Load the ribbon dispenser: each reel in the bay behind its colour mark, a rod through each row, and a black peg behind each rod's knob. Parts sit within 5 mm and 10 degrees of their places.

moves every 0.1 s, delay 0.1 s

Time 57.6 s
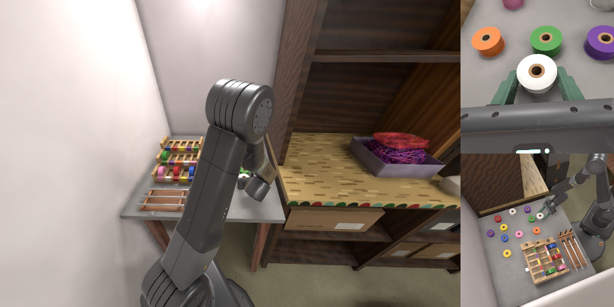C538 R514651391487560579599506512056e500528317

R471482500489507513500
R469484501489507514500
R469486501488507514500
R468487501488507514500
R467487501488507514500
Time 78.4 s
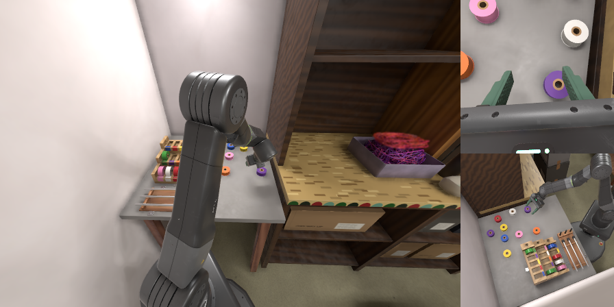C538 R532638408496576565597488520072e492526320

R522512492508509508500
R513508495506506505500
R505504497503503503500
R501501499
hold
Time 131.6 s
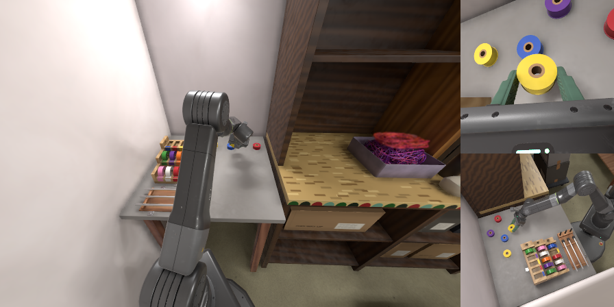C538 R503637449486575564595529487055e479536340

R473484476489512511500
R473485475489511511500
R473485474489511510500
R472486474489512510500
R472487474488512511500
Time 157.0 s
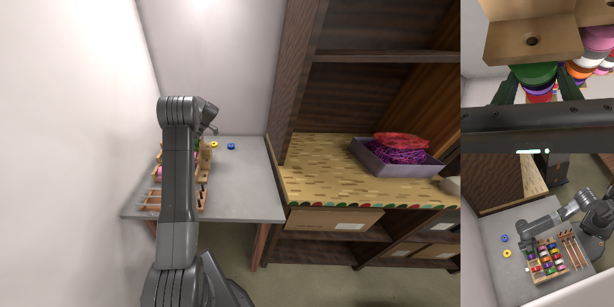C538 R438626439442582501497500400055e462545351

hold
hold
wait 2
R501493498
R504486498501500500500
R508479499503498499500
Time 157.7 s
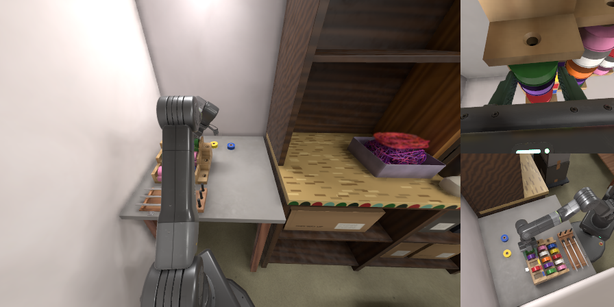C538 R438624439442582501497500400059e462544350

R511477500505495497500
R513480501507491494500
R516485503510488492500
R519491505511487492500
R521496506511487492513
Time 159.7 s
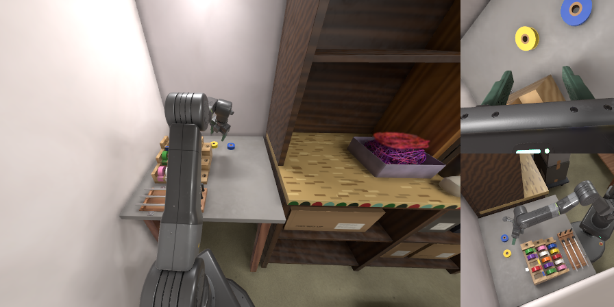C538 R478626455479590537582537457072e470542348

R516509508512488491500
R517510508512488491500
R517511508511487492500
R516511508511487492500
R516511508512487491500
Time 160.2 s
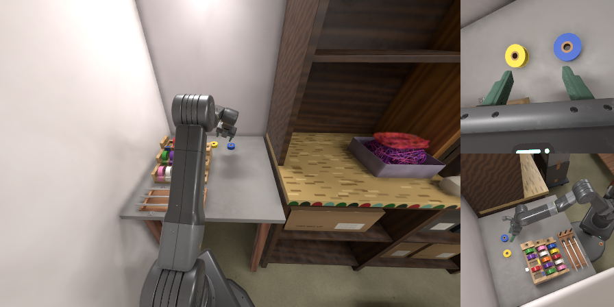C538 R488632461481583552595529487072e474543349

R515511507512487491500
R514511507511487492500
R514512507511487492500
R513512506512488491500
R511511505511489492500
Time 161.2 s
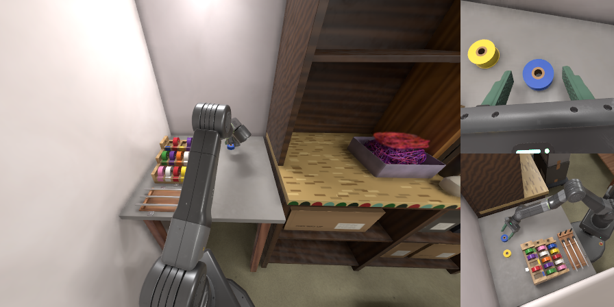C538 R500644468477567571595500531072e484551354

hold
hold
R499501502502500501500
R497503505505500502500
R497510507507500502500
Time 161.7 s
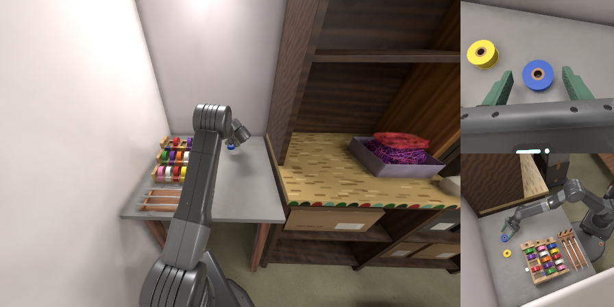C538 R499645469476564573595500531072e485552355

R497515506508500502500
R498518504506500502500
R499516501
R500511499
R500505498
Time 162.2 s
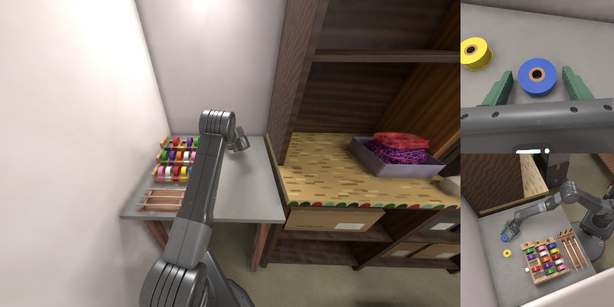C538 R499654472474557578595500531072e488558359

R500502498
hold
hold
R499498498500500500480
hold
hold
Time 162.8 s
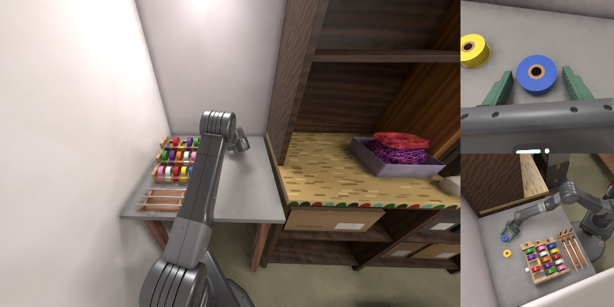C538 R499655471474557578595500531072e488558359

R500499499
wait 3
R500499499500500500496
hold
hold
R499494498499501501505
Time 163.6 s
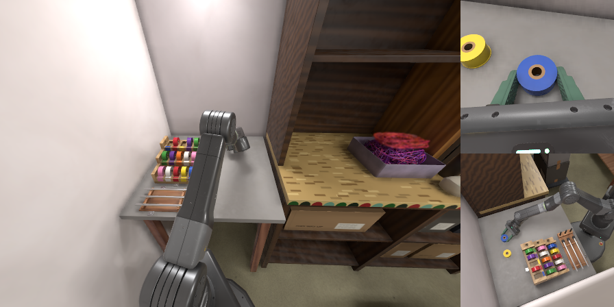C538 R499654472474557578595500531055e488558359

R498488498498502502500
R493479497495504506500
R489472495491507509500
R485470493489509510500
R481472492489509511500
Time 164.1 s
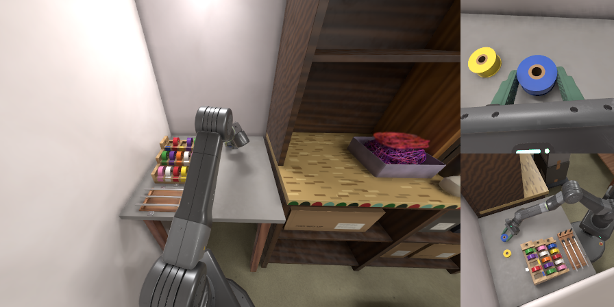C538 R496647471474562574596511525055e484553356

R478474491489509512500
R476475490488509512500
R475475490488509512500
R474476491488509512500
R474477490488509512500
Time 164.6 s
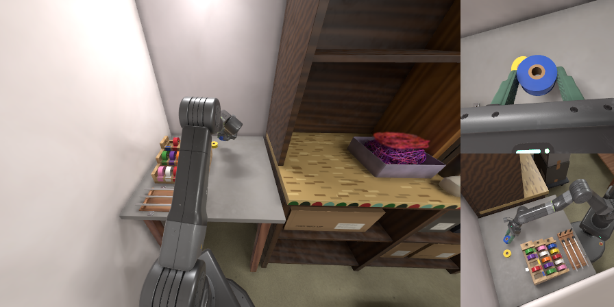C538 R483632466471572563593537501055e475544349

R473477490488509512500
R472479489488510512500
R471479489488510512500
R471479489488509512500
R471480489488509512500
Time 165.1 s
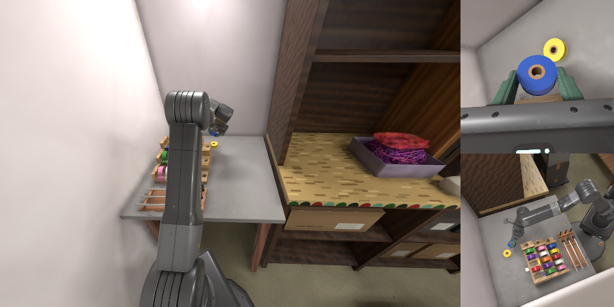C538 R469621461465578553582552477055e470540346

R471481489488510511500
R470482489487510509500
R470483488486511507500
R470483488486511507500
R469483488487511507500
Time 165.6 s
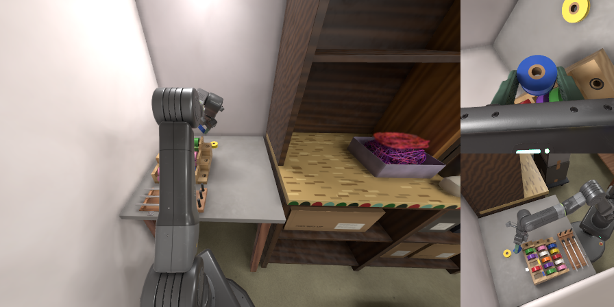C538 R453612456460582540564557448055e464537343

R469485488486511506500
R468487487486511506500
R468488488486511506500
R468489487486511506500
R467492487486512506500
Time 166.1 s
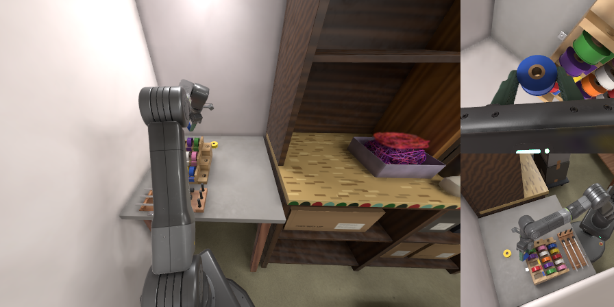C538 R436604450457586527544546423055e457537342

R466495487486512507500
R466498487486511507500
R467503488486511506500
R469509489486511506500
R474518490486511507500
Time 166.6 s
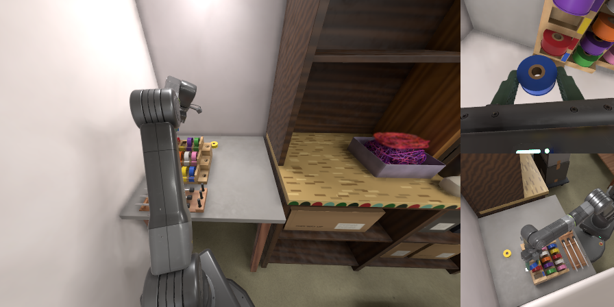C538 R418603444451586513520526406055e451539343

R480523491487511506500
R487525493488510505500
R492523495489508505500
R497515498493506504500
R499507498497503502500
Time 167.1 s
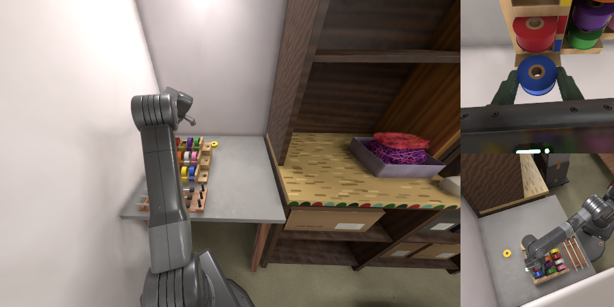C538 R408615440444583503500503400055e448543347

hold
hold
hold
R500504499
R500510499
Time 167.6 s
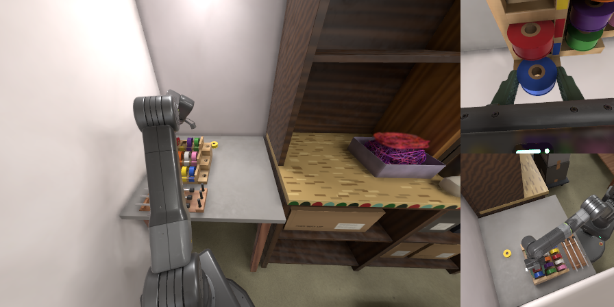C538 R408617440442582502497500400055e448544348

R500515499
R500517499
R500513499
R500507499500500500510
R500502498500500500504
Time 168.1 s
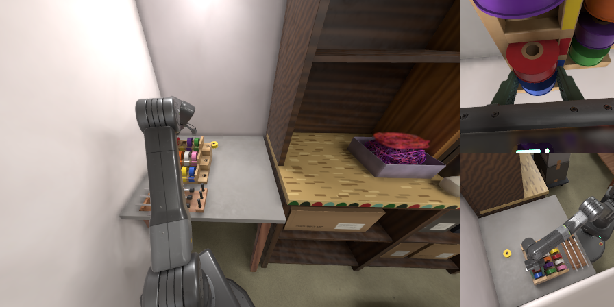C538 R408625440442582502497500400055e448546350

R500500498
hold
hold
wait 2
R502493499
R504487499
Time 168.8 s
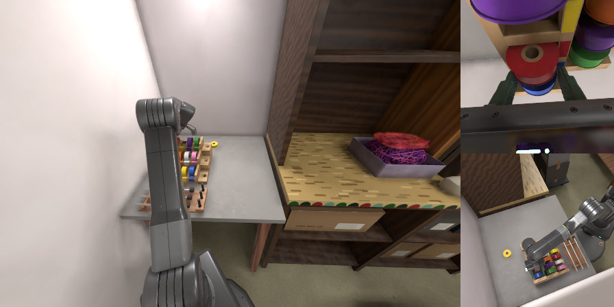C538 R408626440442582502497500400059e448546350

R507479498502498499500
R509475499505495497500
R511474500508491496500
R512477502511488495500
R515481503512487494500
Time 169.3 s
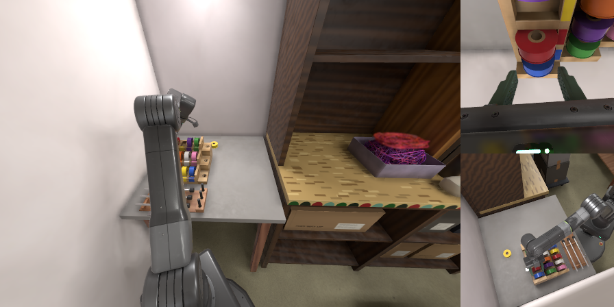C538 R412615440445583503505507400059e449543347

R517483504512486494514
R519486506512486494500
R521490508511487494500
R522492509511487494500
R522495509512487494500
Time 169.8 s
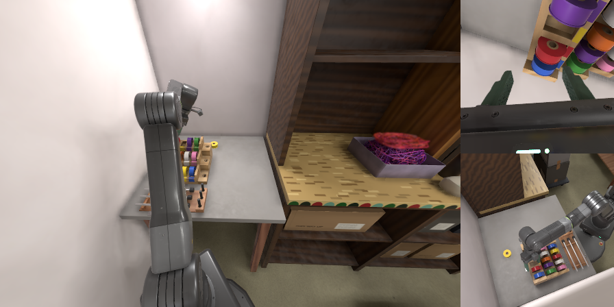C538 R422607444453588509532526409073e452541346

R522497509512487494500
R522499510512487494500
R522502511512487494500
R522503510512487494500
R522504510512487494500
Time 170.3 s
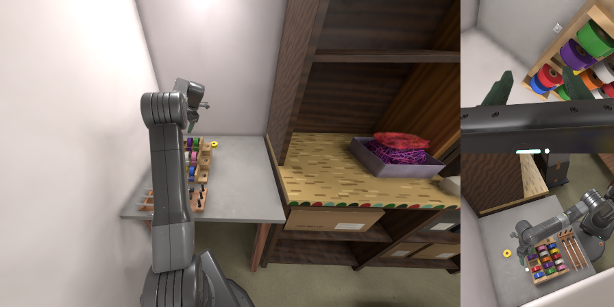C538 R435606451460590519559541430073e456541347

R521505510512486494500
R520507511512486494500
R520508511512487494500
R519509510512487494500
R519509510512487494500
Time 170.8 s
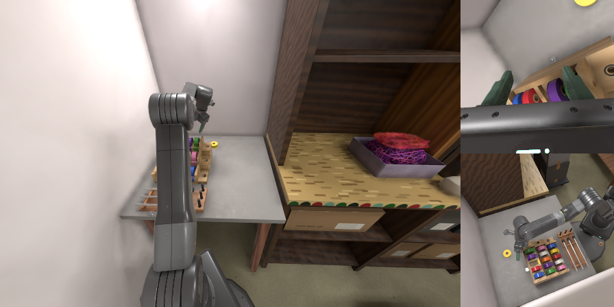C538 R446610457464589528577546455073e459542348

R519510510512487494500
R517511509512487494500
R517512509512487494500
R517513509512487494500
R516514509512487494500
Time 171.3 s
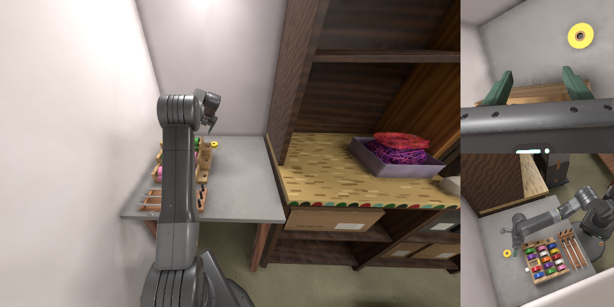C538 R456616463465585539589543487073e463544350

R515514508512487494500
R514515508512487494500
R513516508512487494500
R512517507512486494500
R511517506512486494500
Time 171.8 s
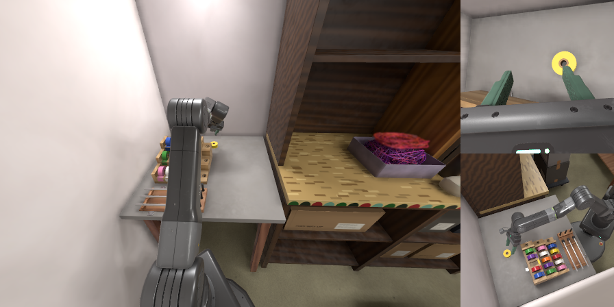C538 R464625469463579549593532519073e468547353

R510518506512487494500
R509519505512487494500
R507520503512487494500
R505520503512487494500
R503518502511488494500
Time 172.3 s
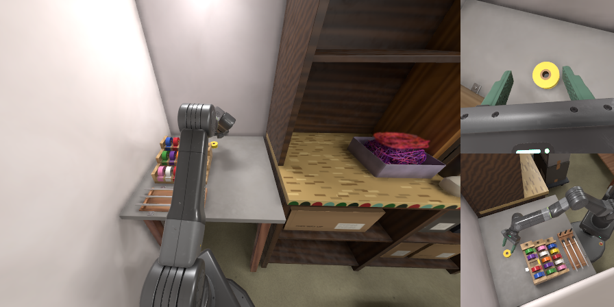C538 R469636472458572556587514548073e473553357

R502516500509490495500
R501509499506493497500
R500504499503497499500
hold
hold
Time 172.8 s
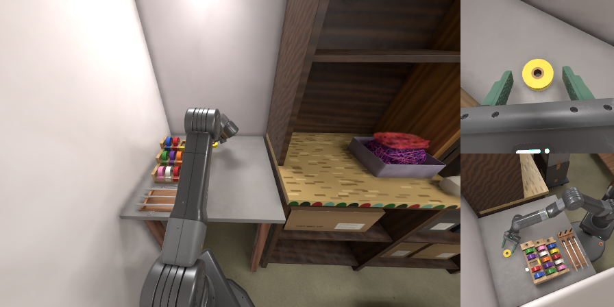C538 R470644473454567559579500562073e476557360

hold
R497501502502499501500
R495504505504500503500
R494510506506500505500
R495515505507500505500
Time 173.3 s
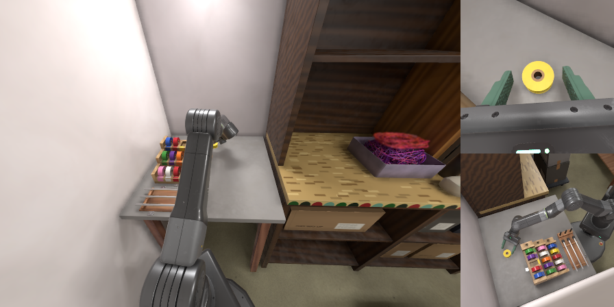C538 R469646475452563561579500562073e477559362

R497518502505500503500
R498516500502500502500
R500511499
R500506499
R500502498
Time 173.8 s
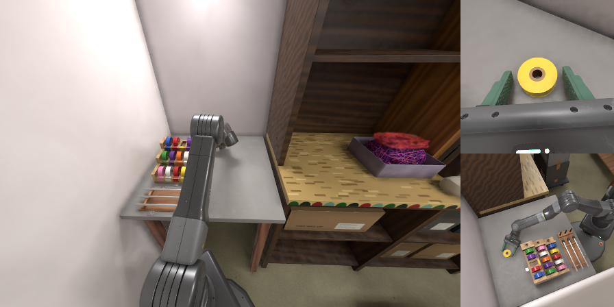C538 R468654476449557564578500562073e478564364

hold
hold
R500498499500500500479
hold
hold
hold
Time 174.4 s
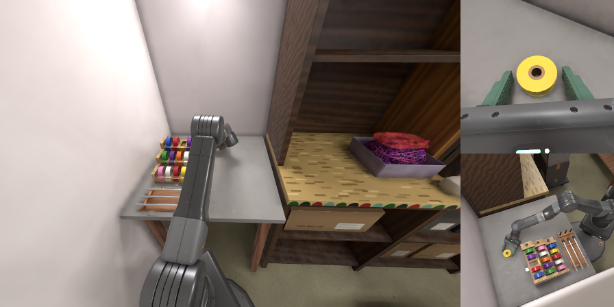C538 R468654476449557564578500562062e478564365

hold
hold
R500494498499501500495
R500487498498503501500
R499479498494506503500
R499473498490510505500
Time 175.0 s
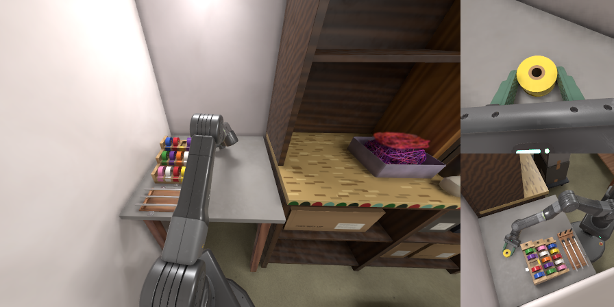C538 R468652476450558564580502560055e478563364

R499471497488512506500
R499471496488513506500
R499471496487513506500
R497471495487513507500
R496471495487513507500
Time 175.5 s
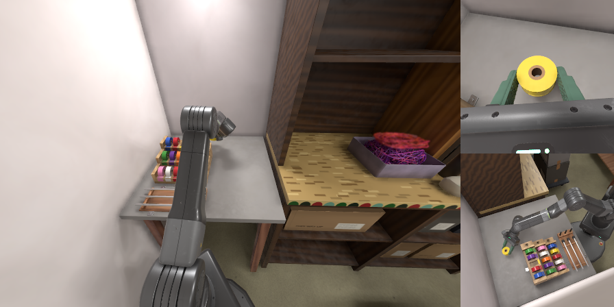C538 R468636475458568560590524536055e472552357

R495471494487513506500
R495471493487513506500
R494472492487513506500
R493472491488513507500
R491473490488513507500
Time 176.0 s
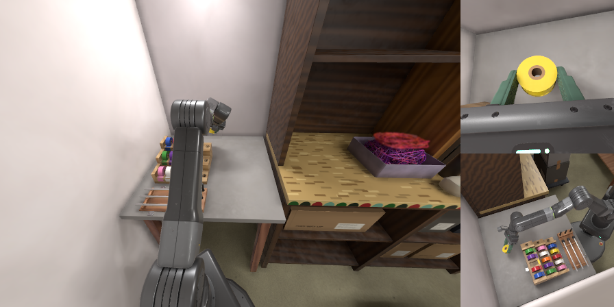C538 R465622472463576553592539508055e469548354

R490473489487513506500
R489473489487513506500
R489475488487513507500
R487476487487513507500
R486476486487513506500
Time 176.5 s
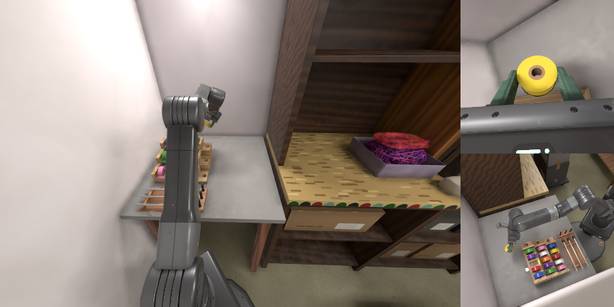C538 R459607466465584541583549472055e465544350

R484477485488513506500
R483480483488513507500
R482482482487513507500
R480484482487513507500
R479486481487513506500
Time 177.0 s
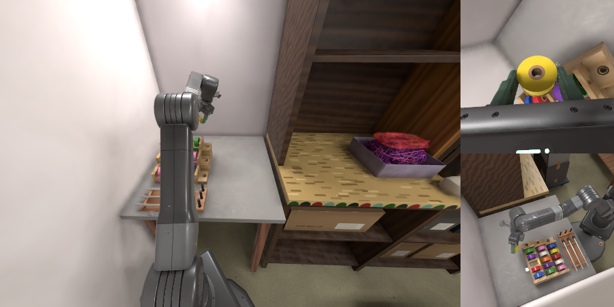C538 R451597459463588531567548444055e462542348

R478490479487512506500
R477495479487512507500
R477502479487513507500
R478507480488513507500
R480512482488513506500
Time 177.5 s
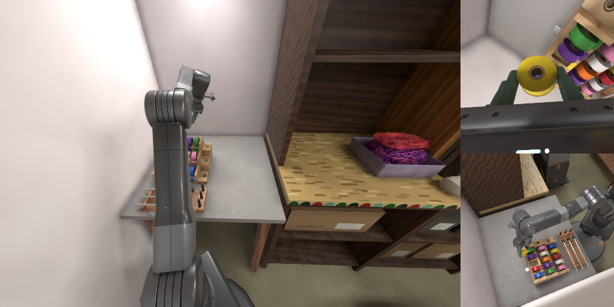C538 R438594448458589517542536417055e457538344

R483517484487513506500
R485521486487513507500
R488524488487513507500
R491526491487512506500
R494526494488512506500
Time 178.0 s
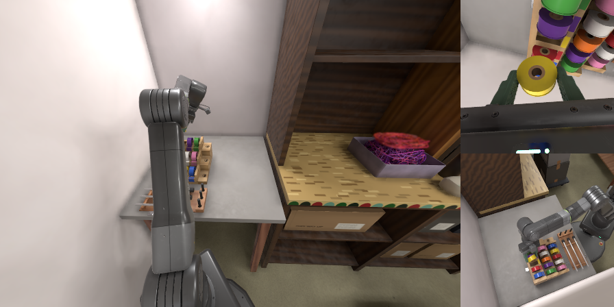C538 R430604441451587508518519404055e456538344

R496524495489512506500
R497521495490510505500
R498514497494507503500
R499506499497504502500
R500500498
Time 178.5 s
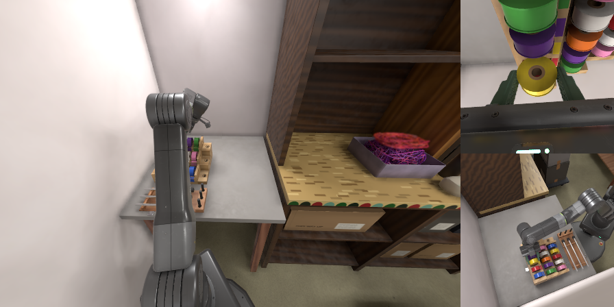C538 R428617439443582502498501400055e457542348

hold
R500499499
hold
hold
R500502498
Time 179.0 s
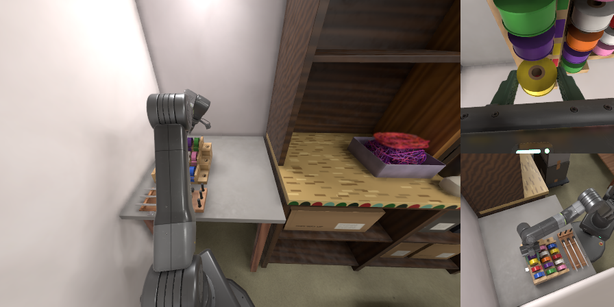C538 R428617439443582502497500400055e457542348

R500506498
R500511499
R499514499
R499514499
R500511498
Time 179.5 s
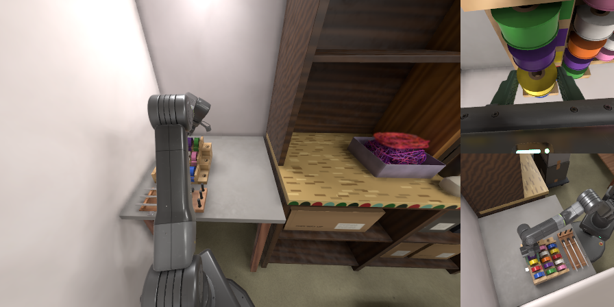C538 R428623439443582502497500400055e457544350

R500506498
R500503499500500500510
R500501499500500500504
hold
hold
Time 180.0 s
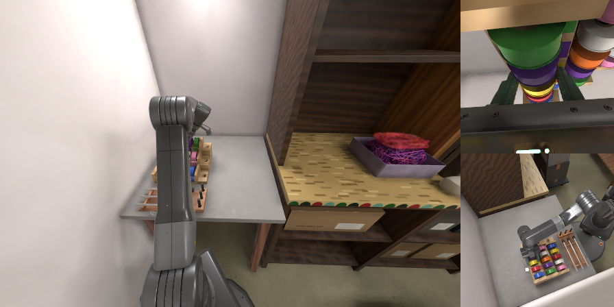C538 R428626439443582502497500400057e457545350

hold
hold
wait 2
R501492498
R504485497
R509475492500500498500
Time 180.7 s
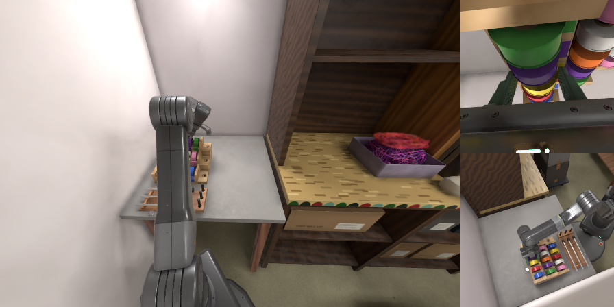C538 R428625439443582502497500400059e457544350

R513470483500500495500
R515474468500500493500
R515484455500499492500
R514494447500499491500
R513501445500500490471
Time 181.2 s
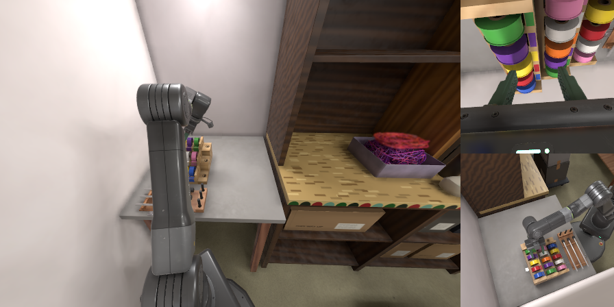C538 R435613427450587502497500400059e459533337

R512506445499500490500
R511509445499500490500
R510512445499500490500
R510513445500500490500
R510515446500500490500
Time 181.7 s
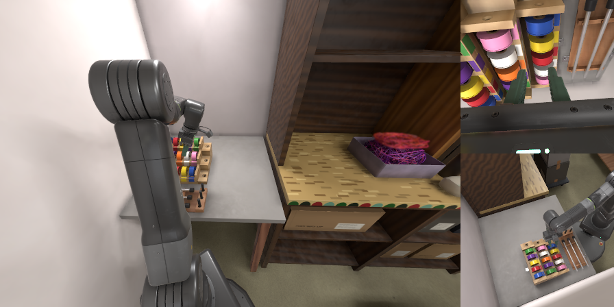C538 R442617397467594501497500400030e459520313

R510517446499500490500
R509519447499500490500
R509521449499499490500
R509524450499500491500
R508527453500500491500
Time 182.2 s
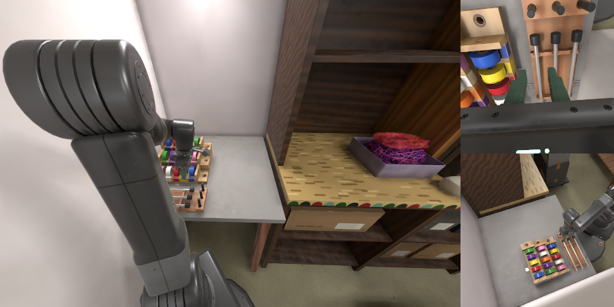C538 R447627369485599501498500400030e460514293

R507529461500500491500
R505529471499500492500
R503521484499500495500
R501511493
R501504497
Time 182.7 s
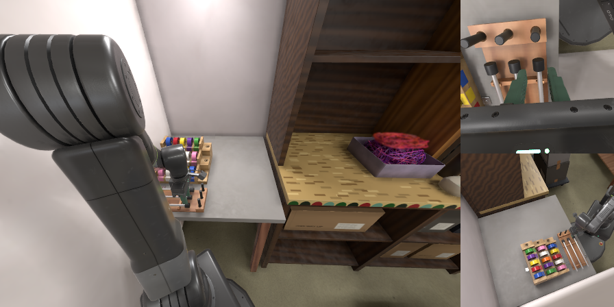C538 R450641350499600500497500400030e459513290

R500501499
hold
hold
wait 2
R500500501
hold
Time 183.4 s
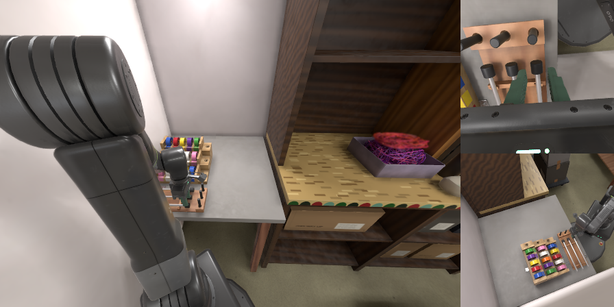C538 R451643350500600500497500400030e458513290

hold
R500500500
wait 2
R500506499
R499512499
R499518500500500499500
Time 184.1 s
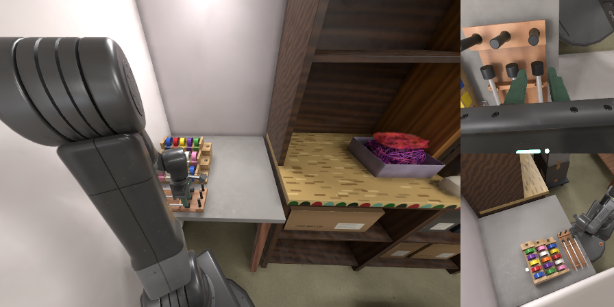C538 R450644350500600500497500400030e458514292

R500521500
R500517499
R500510499
hold
hold
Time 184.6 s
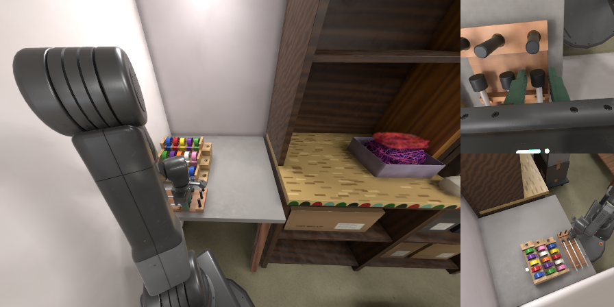C538 R450653350500600500497500400030e454516300

R500500500500500500470
R500500500
hold
hold
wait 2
R500496499
